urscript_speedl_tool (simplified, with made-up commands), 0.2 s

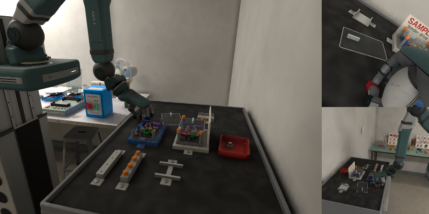R -64 315 724, 13 98 14, 91 -6 -41, 0, tips 18 36 106, 19 56 108, 7 43 72. Base. Camera 315, 0 33 94, 100 -1 0

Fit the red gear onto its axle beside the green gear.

speedl(in_tool([0.010, 0.003, -0.058, 0.00, 0.00, 0.00]), a=5)
rq_move(255)
set_thumb([-0.004, 0.008, 0.002])
set_index([0.000, 0.000, 0.000])
set_middle([0.000, 0.000, -0.011])
set_base([0.000, 0.000, 0.00])
